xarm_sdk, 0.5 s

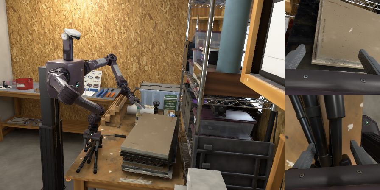R 313 -227 75, -9 -7 -99, -99 -8 10, 72. L 590 218 250, 80 -22 -56, -10 -96 24, 110. Base. Camera 848 -1568 861, -14 95 -27, 99 16 6
right.set_servo_cartesian([313.1, -226.8, 74.9, 174.5, -3.3, -85.3])
right.set_gripper_position(554)
left.set_servo_cartesian([589.9, 218.3, 250.2, 156.4, -52.4, 13.2])
left.set_gripper_position(850)
base.move(0.0, 0.0, 0.0)

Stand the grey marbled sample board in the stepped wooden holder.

right.set_servo_cartesian([365.5, -250.2, 154.4, 184.1, -9.7, -72.2])
right.set_gripper_position(848)
left.set_servo_cartesian([589.9, 218.7, 250.2, 156.4, -52.4, 13.2])
base.move(0.1, 0.0, 0.0)
